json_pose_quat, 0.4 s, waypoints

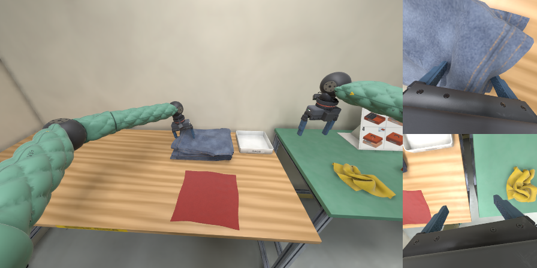R 748 -461 1082, -1 0 -100, 10 -100 0, 105. L 959 148 884, 1 -21 -98, -3 98 -21, 100. Base. Head 3 33. Camera 154 1 1450, 83 4 -55, 5 -100 0
{"right": {"position": [0.748, -0.461, 1.082], "rotation": [0.002, 0.999, 0.050, -0.003], "gripper": 0.105}, "left": {"position": [0.959, 0.148, 0.884], "rotation": [0.004, -0.016, 0.994, -0.108], "gripper": 0.100}, "base": [0.000, 0.000, 0.000], "head": [0.052, 0.574]}

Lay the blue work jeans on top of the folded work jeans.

{"left": {"position": [0.959, 0.154, 0.883], "rotation": [0.003, -0.016, 0.996, -0.090]}}
